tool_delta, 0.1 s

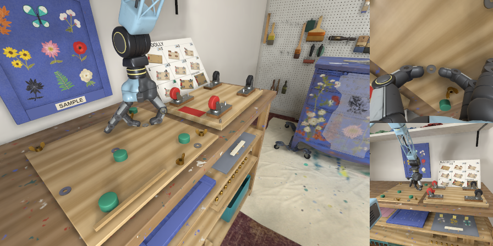R -158 308 557, -1 100 1, -98 -1 -19, 31, tips 0 -29 158, 30 124 157, 0 26 160, -30 122 159. Base. Camera 321, -2 48 88, 100 4 0

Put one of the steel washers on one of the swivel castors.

R501499501500500500497t500503500i500499501m500497500r500503498
